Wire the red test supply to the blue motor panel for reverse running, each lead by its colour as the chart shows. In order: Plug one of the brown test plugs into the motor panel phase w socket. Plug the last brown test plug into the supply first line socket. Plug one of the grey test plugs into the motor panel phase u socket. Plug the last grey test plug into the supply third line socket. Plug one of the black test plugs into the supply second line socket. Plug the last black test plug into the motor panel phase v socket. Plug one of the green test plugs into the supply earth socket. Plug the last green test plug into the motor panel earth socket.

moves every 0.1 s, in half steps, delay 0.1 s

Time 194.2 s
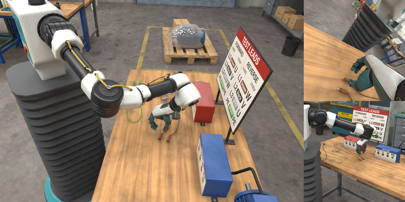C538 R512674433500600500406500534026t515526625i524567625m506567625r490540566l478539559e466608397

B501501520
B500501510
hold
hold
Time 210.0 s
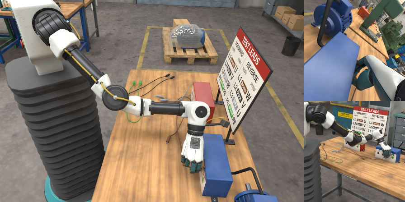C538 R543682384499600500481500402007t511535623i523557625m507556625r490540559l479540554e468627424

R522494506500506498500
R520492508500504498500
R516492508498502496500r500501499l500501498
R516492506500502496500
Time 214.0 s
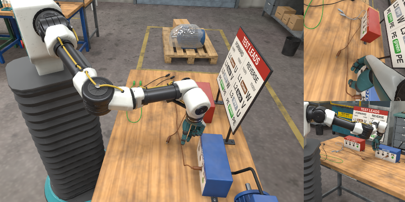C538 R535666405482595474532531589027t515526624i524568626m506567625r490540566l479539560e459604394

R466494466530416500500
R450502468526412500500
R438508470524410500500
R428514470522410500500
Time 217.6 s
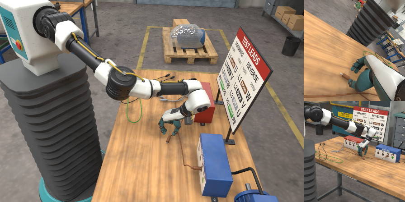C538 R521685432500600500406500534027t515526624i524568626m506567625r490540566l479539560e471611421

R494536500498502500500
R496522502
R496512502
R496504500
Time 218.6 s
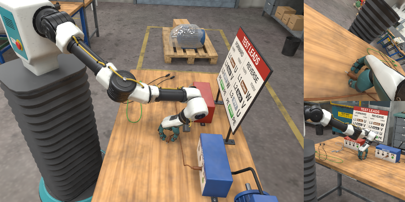C538 R521692431500600500406500535024t515527624i524567626m506566625r490540566l479539560e471617426

Rt500505500i500494500m500495500
Rt500504500i500494500m500495500
Rt500504500i500494500m500495500
Rt500504500i499493500m500495500
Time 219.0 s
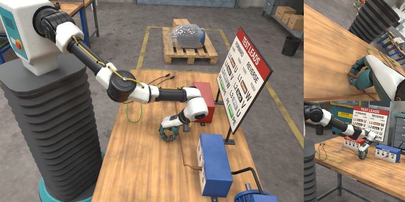C538 R521692431500600500406500535012t515532624i524559626m506559626r490540566l479539560e471617426

Rt500501500i499497499m500499500
Rt500506498i499496498m500498498l500500499
Rt501511496i499495497m500496497r500500497l500500497
Rt501514495i499494497m500495497l501500497
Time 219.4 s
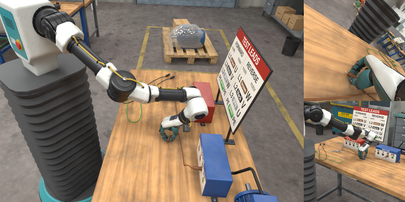C538 R521692431500600499406500535010t515533624i524558625m506558625r490540565l478539559e471617426

R496494504i499494498m500495498r500500497
R496482502r500500497l501501498
R496464502500502500500l501500498
R502438504496510498500i498493498r500500497l500500498
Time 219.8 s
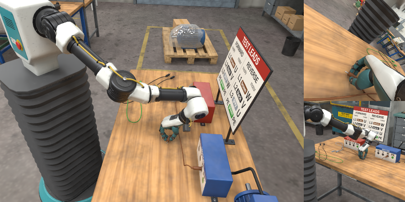C538 R521690431500600500406500535009t515534624i524558625m506558625r490540561l479540555e471615424

R508424510490524498500r500501497l500500498
R518440518482544498500
R528470524476562498500r500501498l500501498
R538494526474574500500
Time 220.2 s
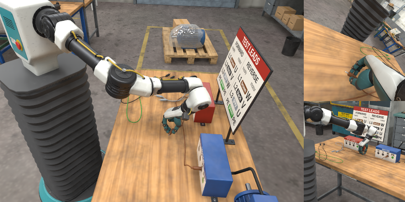C538 R525680433500599489417506556009t515534624i523558626m506558625r490541558l479540553e472606419

R544498524476578500500
R546498522482578500500r500501498l500501499
R546498518486580500500
R548496514490580498500
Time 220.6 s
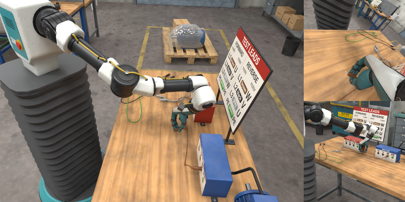C538 R534680437491597479455515588009t515534624i523558626m506558625r490542556l478542552e475610426

R546496512492580496500
R548494510494580492500
R550494508494580490500
R550494506494580488500
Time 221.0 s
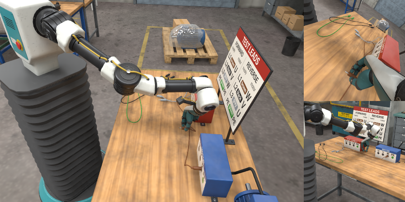C538 R543680439483597481504520598009t515534624i523558626m506558625r490542556l478542551e476609427

R548494506494580486500
R546492504494582486500
R540492506494580488500
R534492504492578490500
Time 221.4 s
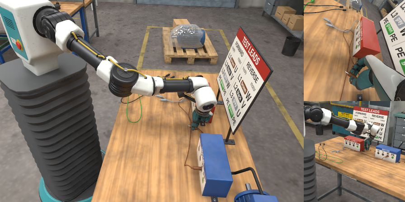C538 R552680439482597487554521581009t515534624i523558626m506558625r490542556l478542551e473605419

R530492504492576492500
R524492502492574494500
R520492502494574494500
R514492500494574496500
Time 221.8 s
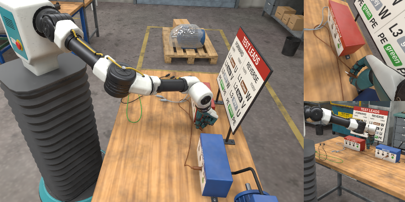C538 R558679440480598491586522546009t515534624i523558626m506558625r490542556l478542551e471603416

R508492498496576498500
R500492496496578498500
R494492494498582498500
R486490496498582498500
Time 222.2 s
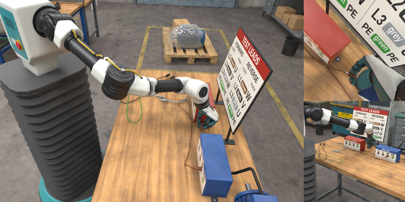C538 R559678439479598499598521499009t515534624i523558626m506558625r490542556l478542551e470605415

R480488500500584498500
R474488508500584498500
R468488514500584500500
R462488520500584500500
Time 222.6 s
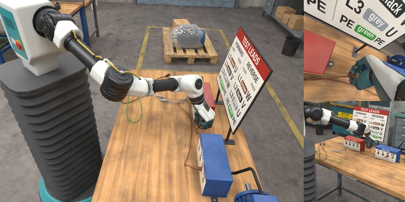C538 R556677440482598510584520450009t515534624i523558626m506558625r490542556l478542551e469608415

R456486528500584500500
R450486534500582500500
R446486540500580500500
R444488544500578500500
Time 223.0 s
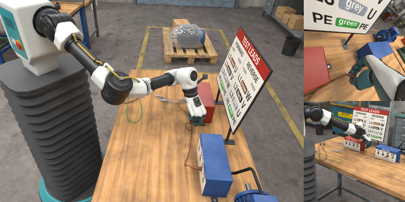C538 R548675446491598517547520414009t515534624i523558626m506558625r490542556l478542551e468616420

R444488546500574500500
R454490540500558502500t502512497i500494498r499501500l500500499
R468492528500538502500
R482494516500518502500
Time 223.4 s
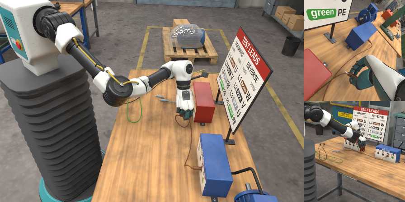C538 R540673453498598519511519403009t515534624i524558626m506558625r490543556l478542551e467623427

R492496506
hold
hold
B502502500
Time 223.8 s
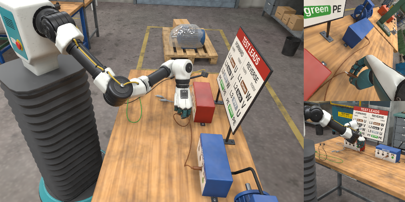C538 R539673454498598519508519402009t515534624i525557626m506558625r489543556l478542551e467624428

B507507498
B516515494
B525523491
B533530488
